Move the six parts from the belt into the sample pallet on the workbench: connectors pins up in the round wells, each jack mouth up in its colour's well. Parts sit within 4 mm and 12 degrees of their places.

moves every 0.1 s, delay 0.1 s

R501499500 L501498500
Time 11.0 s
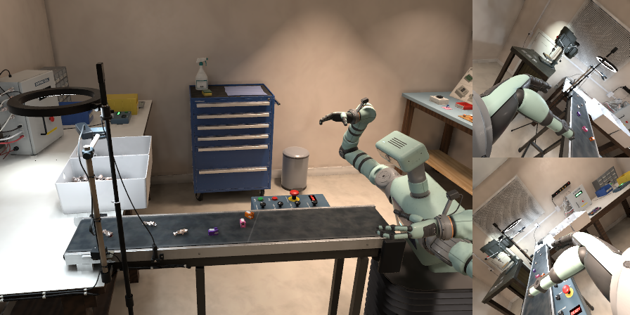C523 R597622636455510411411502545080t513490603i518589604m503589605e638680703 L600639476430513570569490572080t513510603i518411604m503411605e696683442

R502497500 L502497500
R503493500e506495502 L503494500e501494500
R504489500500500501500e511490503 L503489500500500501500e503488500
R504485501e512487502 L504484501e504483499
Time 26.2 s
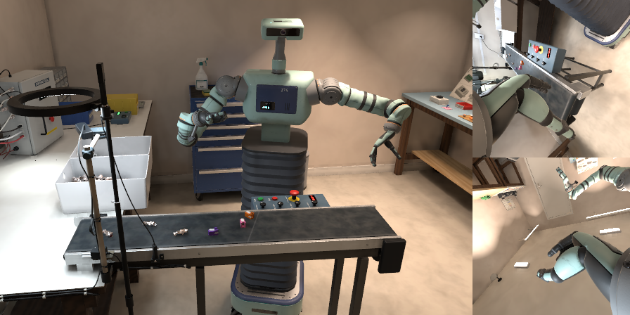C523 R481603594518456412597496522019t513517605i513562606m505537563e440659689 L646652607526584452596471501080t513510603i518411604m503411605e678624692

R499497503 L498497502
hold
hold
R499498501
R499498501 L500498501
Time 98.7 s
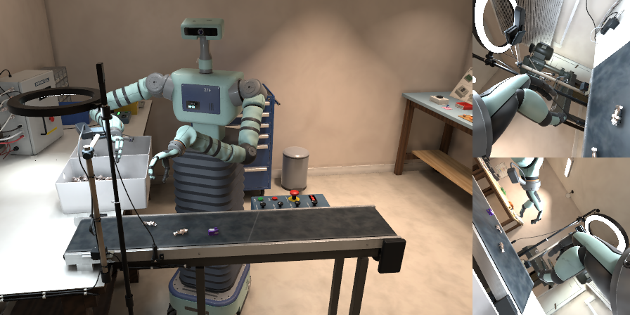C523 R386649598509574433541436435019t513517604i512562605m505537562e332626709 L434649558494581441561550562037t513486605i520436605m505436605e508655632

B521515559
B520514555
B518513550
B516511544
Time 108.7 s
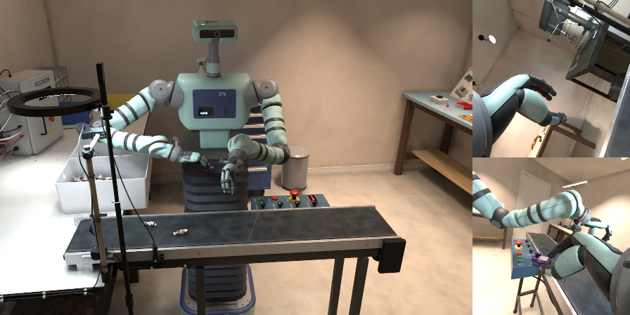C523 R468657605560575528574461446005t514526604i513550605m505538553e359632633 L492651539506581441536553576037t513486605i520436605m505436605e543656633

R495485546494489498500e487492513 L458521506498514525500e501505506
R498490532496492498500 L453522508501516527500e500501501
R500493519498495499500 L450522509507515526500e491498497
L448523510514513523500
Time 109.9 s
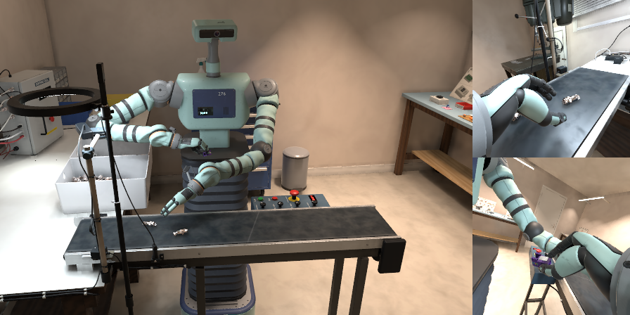C523 R466651623557576531580455461005t514526604i513550605m505538553e353628639 L435681558434575503525517595037t513486605i520436605m505436605e524653630

L501499502501500500500
hold
hold
hold
Rt501514496i503484494
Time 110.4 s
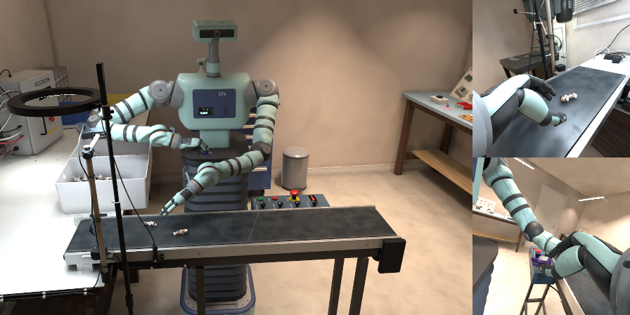C523 R466651623557576531580455461005t514526604i513550605m505538553e353628639 L435682558434575505525515596037t513486605i520436605m505436605e523652630

hold
R502499501
hold
hold
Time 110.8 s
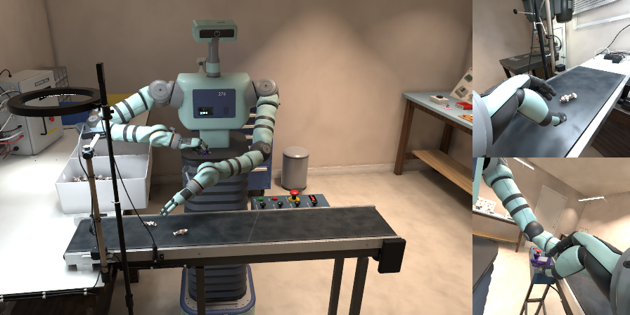C523 R466652623557576531580455461005t513526604i516550605m505538553e353628639 L435682558434575505525515596037t513486605i520436605m505436605e523652630

hold
hold
Rt503515495i500485494
hold
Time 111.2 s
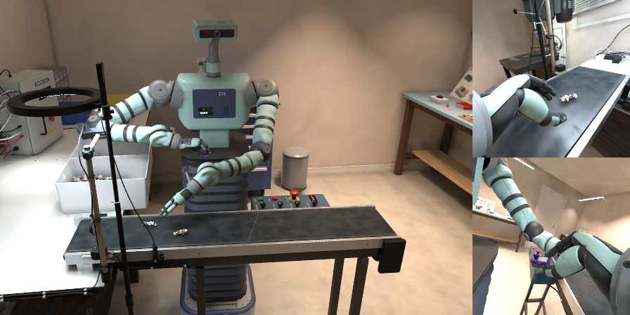C523 R466652623557576531580455461005t512526604i516550605m505538553e353628639 L435682558434575505525515596037t513486605i520436605m505436605e523652630

hold
L497499499
L493500495500499500500e492490493
L489501490500497500500e487484489
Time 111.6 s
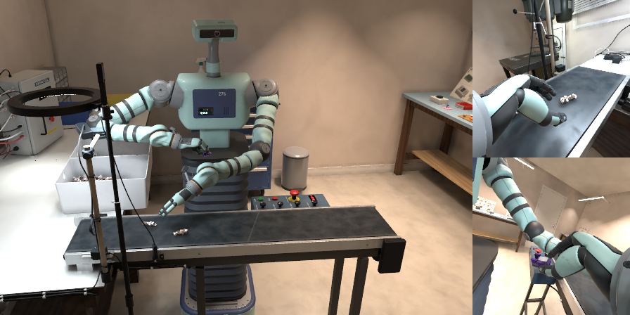C523 R466652623557576531580455461005t513526604i514550605m505538553e353628639 L434682558434575505525515596037t513486605i520436605m505436605e522652630

L485502487500497500500e480479488
L484504489499497500500e475478490
L485507492499497500500e474479494
R501499502 L490508496e477482497
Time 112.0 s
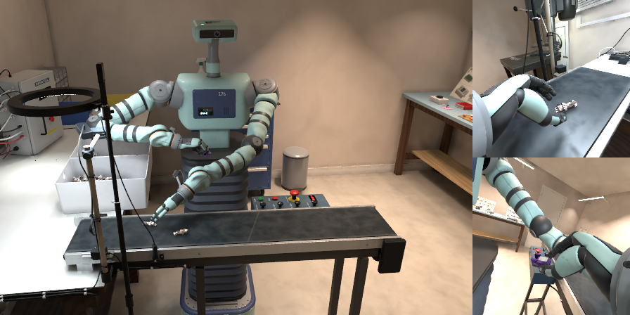C523 R466651622557576531580455461005t513526605i514550605m505538553e353628639 L427684552434575502521516597037t513486605i520436605m505436605e514644625

L494510500e480488499
L496509502e482491502
L497506502e484493503
L499503502e488495502
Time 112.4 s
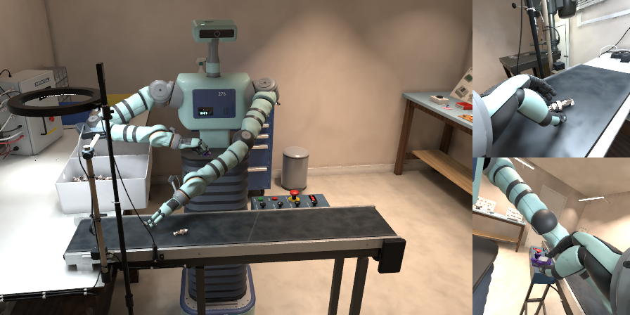C523 R466652623557576531580455461005t513526605i514550605m505538553e353628639 L423690551434575501520516597037t513486605i520436605m505436605e504637625

Rt504515495i502486494 L500502502t499500500e491497502
L500502502e494498502
Lt497500500e496499501
Lt496500500
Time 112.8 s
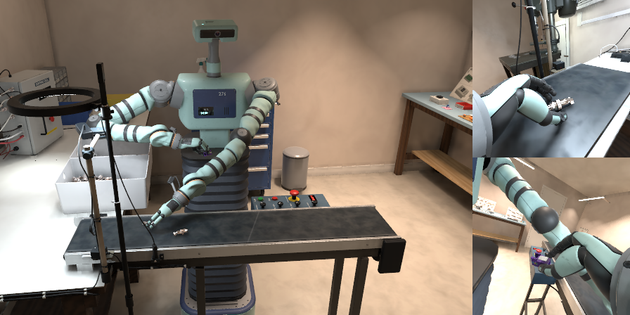C523 R466652623557576531580455461005t515526605i514550605m505538553e353628639 L423690551434575501520516597036t515485604i520436605m505436605e502636625

Rt500515495
Lt495500500
hold
Lt496498500i500502500m500503500
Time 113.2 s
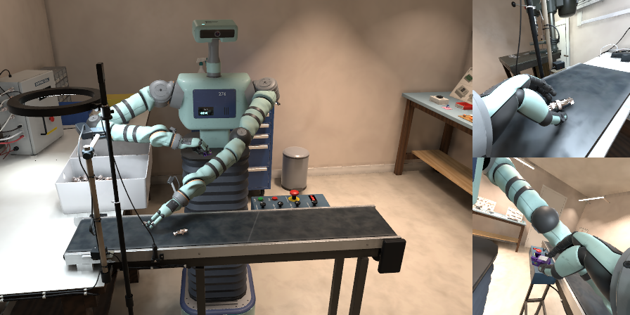C523 R466652623557576531580455461005t515526604i514550605m505538553e353628639 L423690551434575502520515597037t515485604i520436605m505436605e502636625

Lt497496500i500504500m500505500
L500501502i500504500
Lt498495500i500504500m500505500
L500500502i500504500m500505500
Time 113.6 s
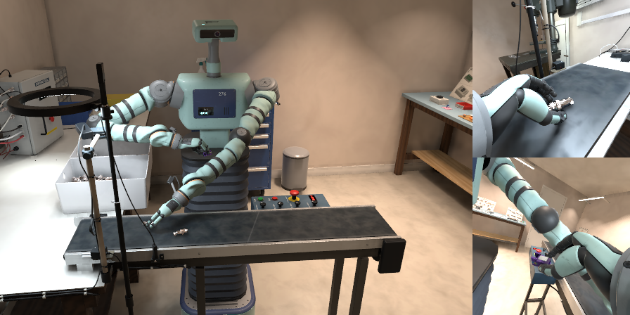C523 R466652623557576531580455461005t515526604i514550605m505538553e353628639 L423690551434575502520515597030t515483605i520440605m505441605e501636625

Lt497495500i500504500m500505500
Lt497495500i500504500m500505500
Lt497495500i500504500m500505500
Lt498495500i500504500m500505500
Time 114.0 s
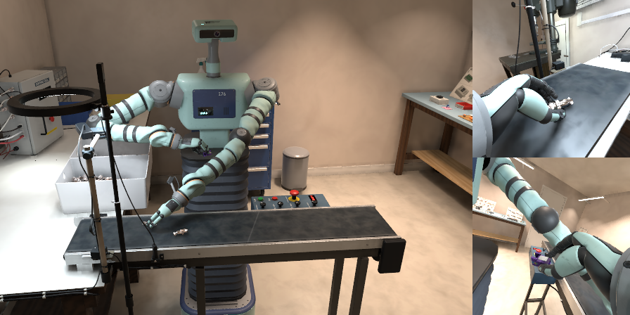C523 R466652623557576531580455461005t515526604i514550605m505538553e353628639 L423690551434575501520516597021t515479605i520445605m506446606e502636625

L501500503t498495500i500504501m500506500
Lt498495499i500504500m500506499
Li500505500m500504499
Lt499498499i500503499m499503499
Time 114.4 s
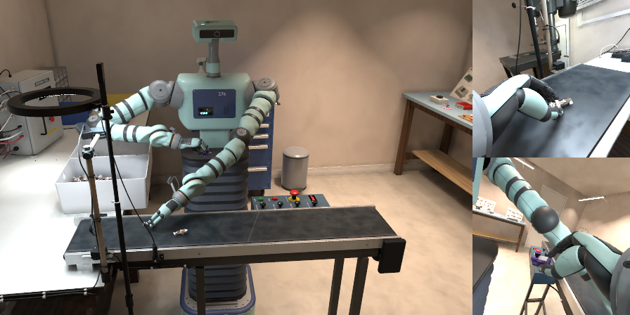C523 R466652623557576531580455461005t515526604i514550605m505538553e353628639 L423690551434575501519516597015t514476605i520448606m506447606e502636625

L501498503t500491498i499504499m499506498
L501496503t500483495i499508497m499509496e506496495
L501490503t502477492i498510496m499511495e511492491
L503483503t501484495i499507497m499507496e517491488
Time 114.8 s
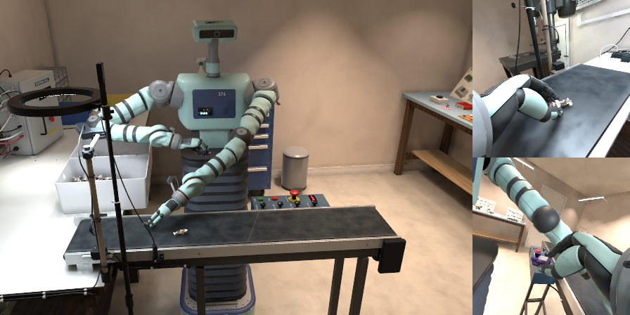C523 R466652623557576531580455461005t515526604i514550605m505538553e353628639 L422688551434575501520516597012t513474605i520450605m506449605e504634623

L507475502498502500500m499507497e526490485
L513467501496504500500t502483495i499507498m500508497e534490484
L521461501492506500500t502482494i499507498m500509496e543491485
L528456501488507499500t502481493i498508498m500510496e548489487
